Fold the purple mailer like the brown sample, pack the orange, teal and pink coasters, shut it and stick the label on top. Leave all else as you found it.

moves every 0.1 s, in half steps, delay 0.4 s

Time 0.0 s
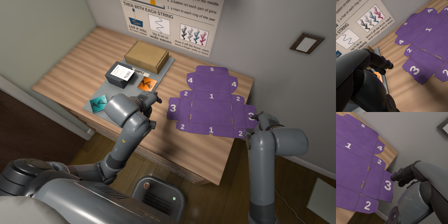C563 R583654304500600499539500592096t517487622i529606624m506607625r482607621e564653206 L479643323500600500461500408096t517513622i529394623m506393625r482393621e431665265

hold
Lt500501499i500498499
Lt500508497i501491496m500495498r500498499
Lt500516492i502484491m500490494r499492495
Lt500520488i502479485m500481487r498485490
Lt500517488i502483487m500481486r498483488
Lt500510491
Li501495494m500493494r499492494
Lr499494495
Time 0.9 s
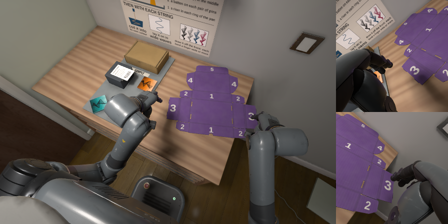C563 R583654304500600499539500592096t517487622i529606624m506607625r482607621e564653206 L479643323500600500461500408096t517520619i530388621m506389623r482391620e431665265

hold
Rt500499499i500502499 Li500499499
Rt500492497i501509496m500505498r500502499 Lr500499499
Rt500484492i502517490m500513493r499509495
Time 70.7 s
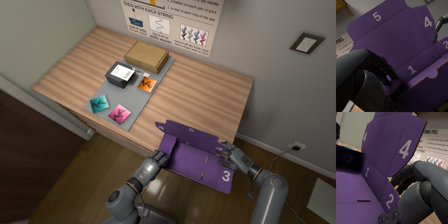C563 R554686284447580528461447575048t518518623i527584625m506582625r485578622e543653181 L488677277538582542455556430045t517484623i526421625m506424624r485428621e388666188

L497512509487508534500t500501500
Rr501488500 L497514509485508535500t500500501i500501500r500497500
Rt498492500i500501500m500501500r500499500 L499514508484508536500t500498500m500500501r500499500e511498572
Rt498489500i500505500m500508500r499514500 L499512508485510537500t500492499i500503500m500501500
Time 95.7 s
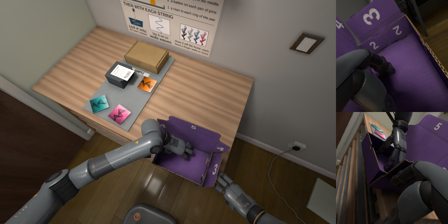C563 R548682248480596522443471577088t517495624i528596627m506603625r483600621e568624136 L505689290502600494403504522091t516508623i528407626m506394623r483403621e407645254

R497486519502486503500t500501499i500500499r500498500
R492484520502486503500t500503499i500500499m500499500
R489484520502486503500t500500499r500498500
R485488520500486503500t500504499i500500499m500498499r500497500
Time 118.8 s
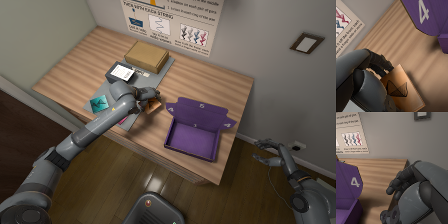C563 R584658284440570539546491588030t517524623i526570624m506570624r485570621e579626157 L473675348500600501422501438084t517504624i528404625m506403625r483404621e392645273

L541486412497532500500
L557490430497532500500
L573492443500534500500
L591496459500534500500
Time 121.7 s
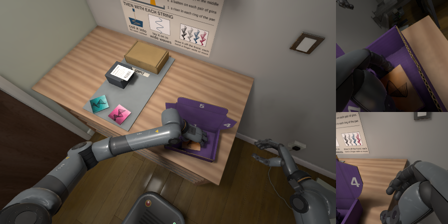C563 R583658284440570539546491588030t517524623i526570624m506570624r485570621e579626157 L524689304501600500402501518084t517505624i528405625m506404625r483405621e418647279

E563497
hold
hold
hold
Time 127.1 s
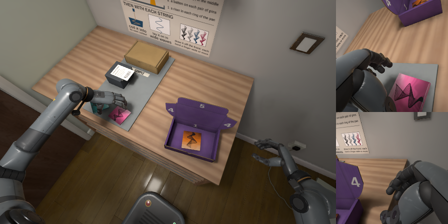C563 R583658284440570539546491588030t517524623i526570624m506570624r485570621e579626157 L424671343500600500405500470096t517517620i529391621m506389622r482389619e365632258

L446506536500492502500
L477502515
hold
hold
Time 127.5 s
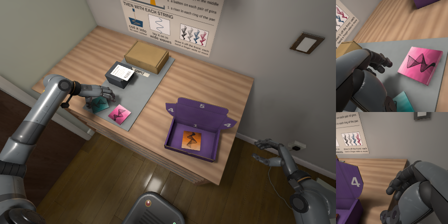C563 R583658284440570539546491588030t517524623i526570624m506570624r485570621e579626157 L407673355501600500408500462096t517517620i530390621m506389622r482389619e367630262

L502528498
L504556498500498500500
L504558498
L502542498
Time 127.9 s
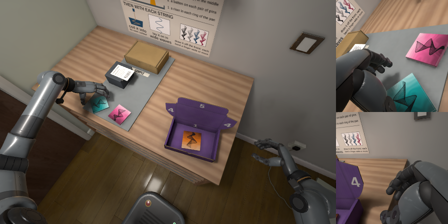C563 R583658284440570539546491588030t517524623i526570624m506570624r485570621e579626157 L400674360500600499409500458096t517517620i530390621m506389622r482389618e368629265

L500532498
L502526498
L502514500
L500512498t500493503i499507503m500505503r500505503
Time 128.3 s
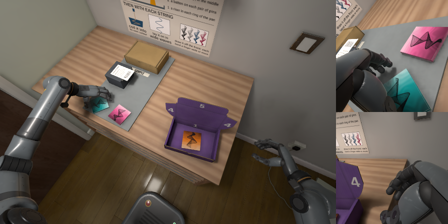C563 R583658284440570539546491588030t517524623i526570624m506570624r485570621e579626157 L400683359500600499409500458096t517517620i530390621m506389622r482389618e369632264

Lt500488504i499513504m500510503r501510503
Lt500487503i499513503r501511502
Lt500493501i499509501m500511502r501511500
Lt500504499r501510500
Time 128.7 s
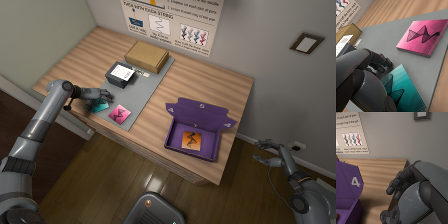C563 R583657284440570539546491588030t517524623i526570624m506570624r485570621e579626157 L400687359501600501410501457096t517517620i530390621m506389622r482389618e371634264

Lt500508498i500505500r500505500
Li499506500r500501500
hold
Lm500512501
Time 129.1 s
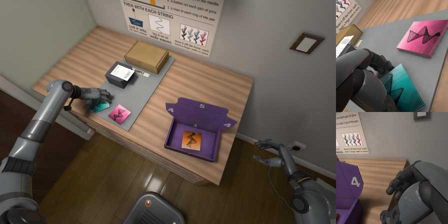C563 R584658284440570539546491588030t517524623i526570624m506570624r485570621e579626157 L401687359501600501410502457095t517508623i528402625m506392623r483400621e371634264

L492514496t500492503i500505501m500505502r500501500
Lt500477505i499513501m500510502r500503500
Lt501462505i498522501m500514502r500505501
L494514496t501461503i498525500m500517502r500506501
L496514498t502460502i498528499m500521501r500507501
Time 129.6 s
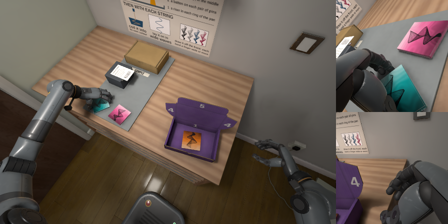C563 R584658284440570539547491588030t517524623i526570624m506570624r485570621e579626156 L401687360502600501409502458096t517516621i528405624m506394623r483405621e371634264

hold
Lt503462502i498529499m500518501
Li498529498m500514501
hold
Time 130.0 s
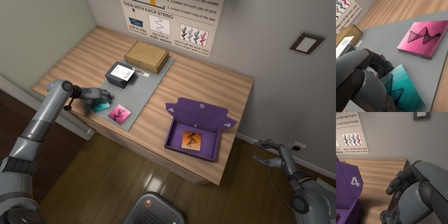C563 R584658284440570539547491588030t517524623i526570624m506570624r485570621e579626157 L401687360502600501409502458089t516506624i528405625m506395624r483405621e371634264

hold
L492496494
L498478492496500504500
L525466483498504502500t504462502i498529499m500506501
L557462469500508502500
L580466455500512502500
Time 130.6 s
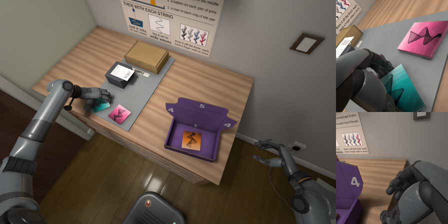C563 R584658284440570539547491588030t517524623i526570624m506570624r485570621e579626157 L401687360502600502409502458087t515506624i528406624m506399624r483405621e371634264

R504500496 L594468450500514500500
L598472448498514500500
L596474448498514500500
L594474450500514498500
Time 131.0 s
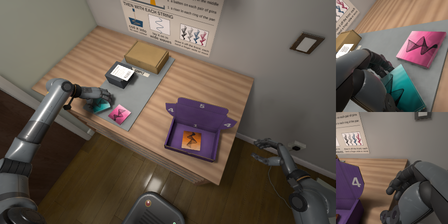C563 R583658285440570538546491588030t517524623i526570624m506570624r485570621e579626157 L406681356500600500408500460085t516507624i528406624m506405625r483406621e368633262

R498500502 L594474450500514498500
L596476450500514498500
R500500500 L596480450500514498500
L596482454500514500500
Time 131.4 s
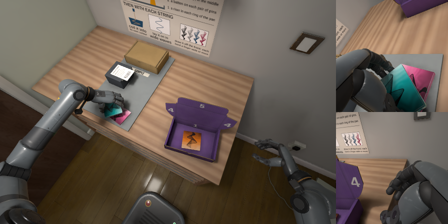C563 R584658284440570539546491588030t517524623i526570624m506570624r485570621e579626156 L427675345499600500405499470085t516507624i528406624m506405625r483406621e368634260

L598484454500514500500
L600488453500514498500
L602490455500514498500
L600492457500514500500
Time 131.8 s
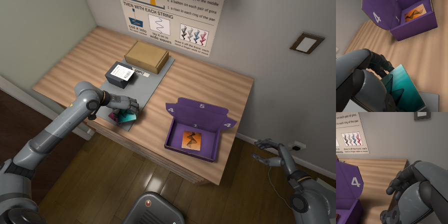C563 R583658284440570539546491588030t517524623i526570624m506570624r485570621e579626157 L447671334500600500402500480085t516507624i528406624m506405625r483406621e370635262

L600496457500514500500
L602498459500514498500t504461502i498529498r500507500
L604500459500514498500
L604502461502514498500
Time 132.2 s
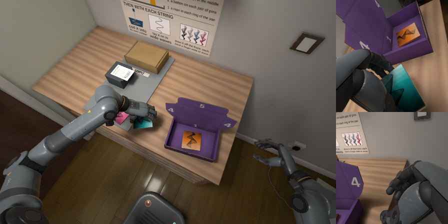C563 R583658284440570539546491588030t517524623i526570624m506570624r485570621e579626157 L469668324500600500400500491085t516507624i528406624m506405625r483406621e378637269

L604504461502516498500
L604504461500516500500
L602506463500514500500
L591514468502512498500
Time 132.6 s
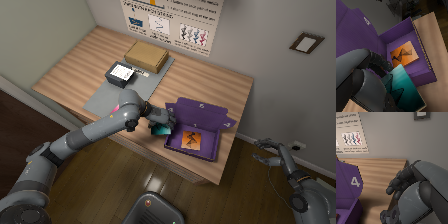C563 R583658284440570539546491588030t517524623i526570624m506570624r485570621e579626157 L491668316499600499400499501085t517507624i528406624m506405625r483406621e391640277

L571524473502508498500
L541542482500506498500
L518554491
R498500500 L504554498
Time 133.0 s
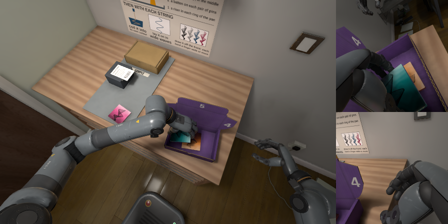C563 R583658284440570539546491588030t517524623i526570624m506570624r485570621e579626157 L513670308499600500401499512085t517507624i528406624m506405625r483406621e410642283

L500544500
L498534500
L500520498
L500508500
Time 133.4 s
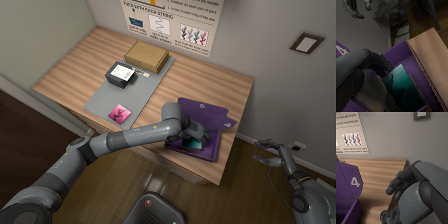C563 R584658284440570539547491588030t517524623i526570624m506570624r485570621e579626157 L524678304499600500401499517085t517507624i528406624m506405625r483406621e418644282

hold
hold
hold
L500502500t501481503i499515501m500502500r500504500
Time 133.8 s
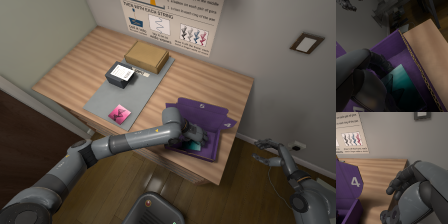C563 R584658284440570539546491588030t517524623i526570624m506570624r485570621e579626157 L524686304500600500401500517085t517507624i528406624m506405625r483406621e418646280

Lt499500500i500501500m500501500r500501500
Lt500501500i500499500m500499500r500499500
Lt500501500i500498500m500498500r500498500
Lt501500500i500498500m500497500r500497500
Lt500501500i500498500m500497500r500497500
Lt500508497i501490499m500490500r499492500
Lt500509495i501491499m500490499r499491500
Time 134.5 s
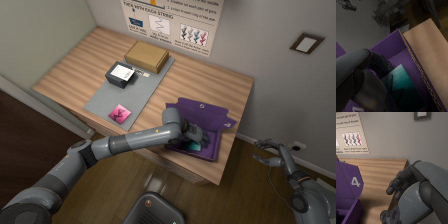C563 R583658284440570539546491588030t517524623i526570624m506570624r485570621e579626157 L524686304500600500401500517089t517510623i528405624m506405625r483405621e418646280

Lt500505498i501492499m500492499r499492499
Lt500499500r499494499
L498478500t500498501i500498499m500497499r500495499
L498442500i500499499
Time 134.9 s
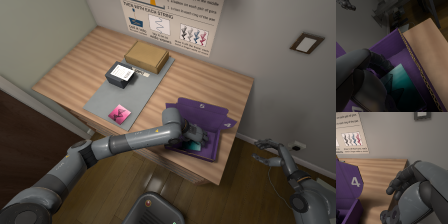C563 R583658284440570539546491588030t517524623i526570624m506570624r485570621e579626157 L524686304500600500401500517096t517514621i529397624m506398625r483399621e418646280

L486426505500498500500i500498499m500497499r500498499
L466436512500496500500
L439456519500490500500
L413476526500486500500
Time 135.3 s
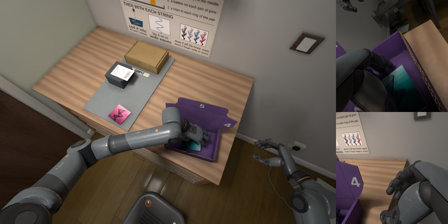C563 R584658284440570539546491588030t517524623i526570624m506570624r485570621e579626157 L524683304500600500401500517096t517516620i529393623m506392624r482391620e418646280

L399490531498486500500
L393496533498486502500
L395496535500484502500t500501500e418490468
L397496535500482500500e422490463
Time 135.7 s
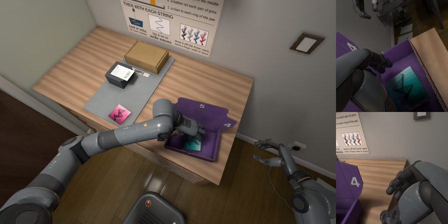C563 R584658284440570539546491588030t517524623i526570624m506570624r485570621e579626157 L515671306500600501401500512096t517516620i529391622m506389623r482390619e412643283

L401498532498482500500e428486463
L405498532498480502500e434484465
L411500532500478502500e444484464
L417502532500478502500e450488462
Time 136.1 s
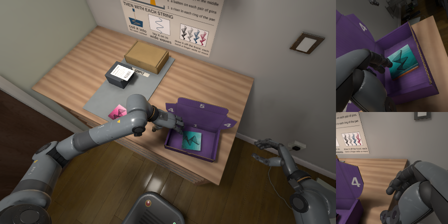C563 R583658284440570539546491588030t517524623i526570624m506570624r485570621e579626157 L492669314500600500400500500096t517516620i529391622m506389623r482390619e393641277

L423502531500476500500
L429504531500474500500
L433506531500472502500
L439508531500470502500
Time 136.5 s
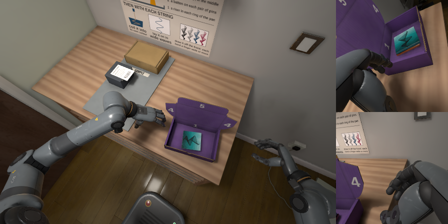C563 R583658284440570539546491588030t517524623i526570624m506570624r485570621e579626157 L472669320500600500401500485096t517517620i529391622m506389623r482390619e379638269

L445508530500468502500t500500499i500499499m500499499r500499500
L449508530500466500500
L449508530500466500500
L449510530500468502500
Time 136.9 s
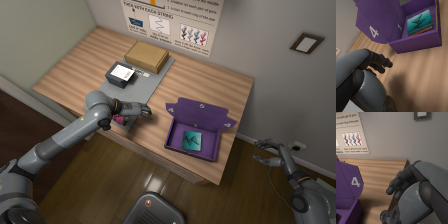C563 R583658284440570539546491588030t517524623i526570624m506570624r485570621e579626157 L457670327500600500406500466096t517517620i529391622m506389623r482390619e371636261

L451510530500468502500
L451508530500468500500
L449510528500468500500
L449510530500466500500
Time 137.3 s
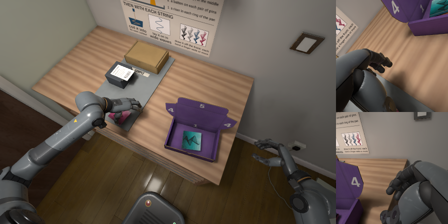C563 R583658284440570539546491588030t517524623i526570624m506570624r485570621e579626157 L446672334500600500417500444096t517516620i530390621m506388622r482389619e368637255

L463506524500474502500
L482504511500488502500
L496500502
hold
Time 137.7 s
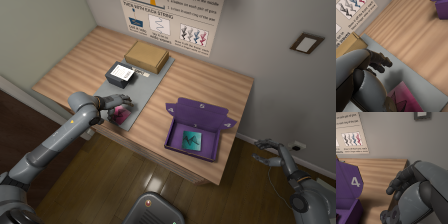C563 R583658284440570539546491588030t517524623i526570624m506570624r485570621e579626157 L435674340500600500433500426096t517517619i530390621m506388622r482389619e367638251

hold
hold
L500528500
L500556502
L502558502
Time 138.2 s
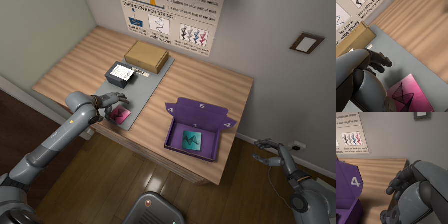C563 R583658284440570539546491588030t517524623i526570624m506570624r485570621e579626157 L431674342500600500440500420096t517517619i530390621m506388622r482389619e367639250

L502542500
L500532498
L500528498
L500516500
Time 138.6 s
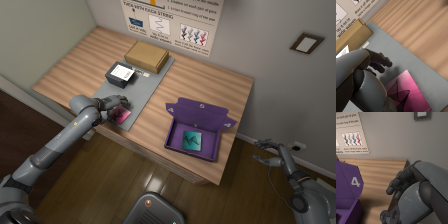C563 R583658284440570539546491588030t517524623i526570624m506570624r485570621e579626157 L431682343500600499440499420096t517517619i530390621m506388622r482389619e368640249

hold
Lt500496503i499505503m500505503r501507502
Lt499491504i499510504m500511503r501513502
Lt499490504i499512504r501513501
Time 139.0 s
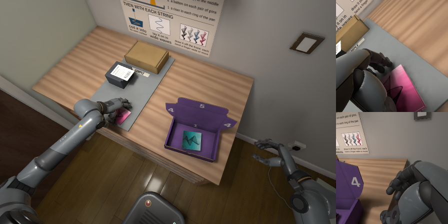C563 R583658284440570539546491588030t517524623i526570624m506570624r485570621e579626157 L432687343500600501440500420096t517517619i530390621m506389622r482389619e369643248

L498510498t500490503i499511502m500512502r501511500
Lt500503499r500505500
Lr500505500
Li500504500
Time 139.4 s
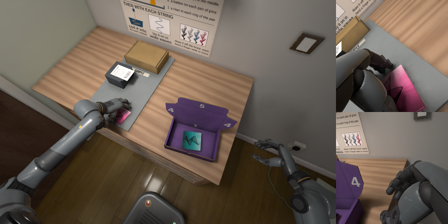C563 R583658284440570539546491588030t517524623i526570624m506570624r485570621e579626157 L432687343501600502440502420096t517512622i529396624m506390623r482398621e369643248

Li500505500
Lm500513501
Lt500493502m500505501r500499500
Lt500477505i499512502m500510502
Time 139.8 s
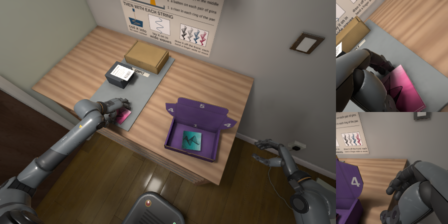C563 R584658284440570539547491588030t517524623i526570624m506570624r485570621e579626157 L432687343501600502440502420096t517513622i528403625m506393623r483406621e369643248

Lt501462505i498520501m500513502r500499500
Lt501460503i498523501m500516502r500506500
Lt502461502i498526499m500518501r501508501
Li498527499r501509501
hold
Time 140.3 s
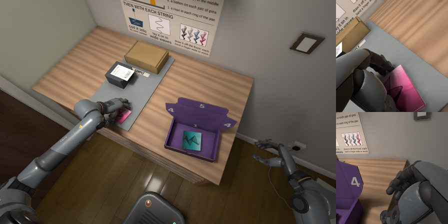C563 R584658284440570539547491588030t517524623i526570624m506570624r485570621e579626157 L432687343501600502440502420092t516508623i528405625m506395624r483405621e369643248

Li498527499m500513501
L496502496
L496484496
L511468487496506502500m500507500
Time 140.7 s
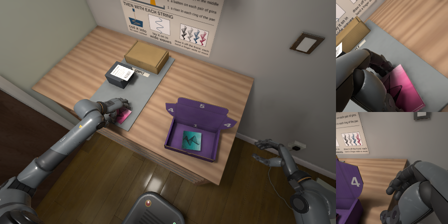C563 R584658284440570539546491588030t517524623i526570624m506570624r485570621e579626157 L432687343501600502440502420087t516506624i528405625m506400624r483405621e369643248

L541456474500516500500
L568456459500524500500
L582460448498530500500t504461502
L590464446500534500500
L592470446500534500500
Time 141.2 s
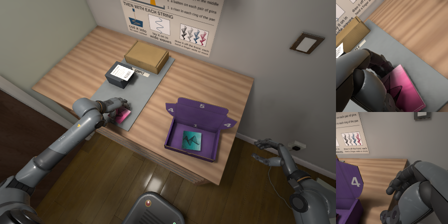C563 R583658284440570539546491588030t517524623i526570624m506570624r485570621e579626157 L432684342500600500439500421085t515507624i528406625m506405625r483406621e368642249

L592472450500534500500
L596474452498536498500
L598480454498534498500
L600484458500534500500
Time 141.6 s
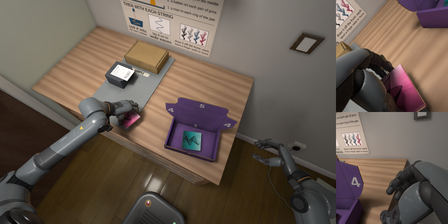C563 R583658284440570539546491588030t517524623i526570624m506570624r485570621e579626157 L449676332500600500423500436085t516507624i528406625m506405625r483406621e369640253

L602490461500534500500e562514549
L604494463500534498500
L607498465500534498500
L607498465500534498500
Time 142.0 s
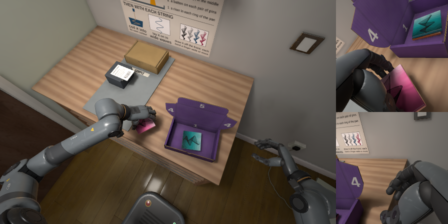C563 R583658284440570539546491588030t517524623i526570624m506570624r485570621e579626157 L470671321500600500410499457085t516507624i528406625m506405625r483406621e376640263

L607498467500534498500
L605500467500534500500
L601504467500532500500
L591510470500528498500
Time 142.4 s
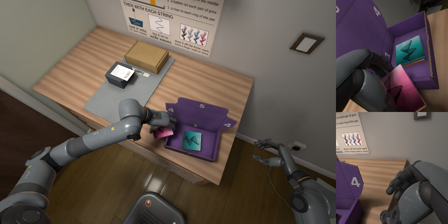C563 R583658284440570539546491588030t517524623i526570624m506570624r485570621e579626157 L492670314499600500402499481085t517507624i528406625m506405625r483406621e390643274

L567524479500522498500
L536544488500512498500
L510548496
L500540498
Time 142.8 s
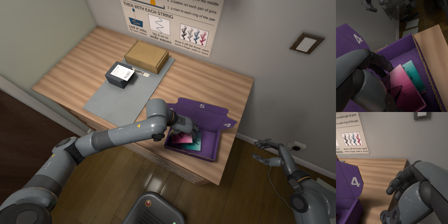C563 R584658284440570539547491588030t517524623i526570624m506570624r485570621e579626157 L515670307499600500400499506085t517507624i528406625m506405625r483406621e410642282

L498528500
L498520500
L500510500502500500500
L500504500
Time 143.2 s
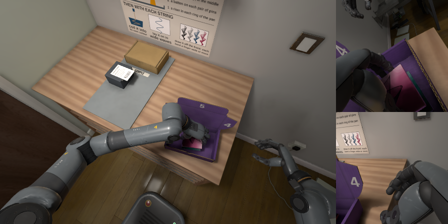C563 R584658284440570539547491588030t517524623i526570624m506570624r485570621e579626157 L524678304499600499401499517085t517507624i528406625m506405625r483406621e418644283

hold
hold
hold
Le493482518
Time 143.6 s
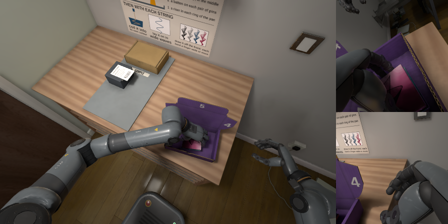C563 R584658284440570539546491588030t517524623i526570624m506570624r485570621e579626157 L524683304500600500401500516085t517507624i528406625m506405625r483406621e418645281

Le486460537
Le484448543
Le488444541
L498504500e491454530
